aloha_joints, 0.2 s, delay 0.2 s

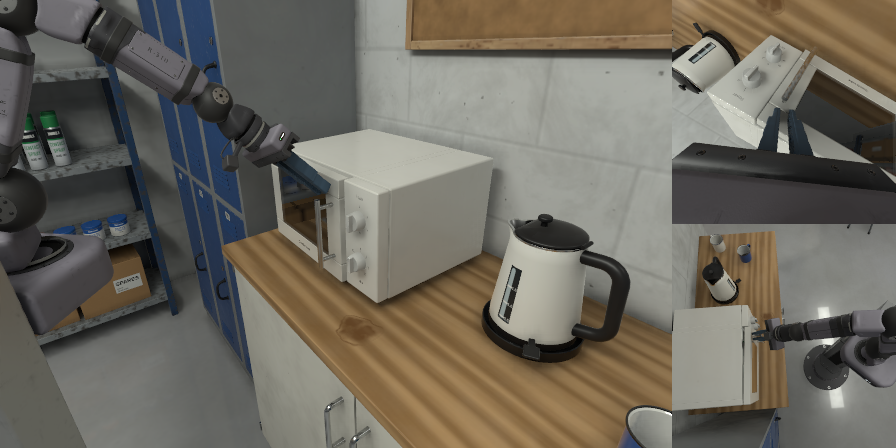R joints 55 11 118 -33 7 7, 352 -455 1146, 35 -62 -70, 58 73 -36, 15. Torso joints 903. Camera -439 -641 1437, 89 17 -42, 17 -98 -4
[0.968, 0.198, 2.058, -0.584, 0.119, 0.119, 0.12, 0.903]

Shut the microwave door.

[0.962, 0.281, 1.959, -0.571, 0.118, 0.103, 0.12, 0.903]
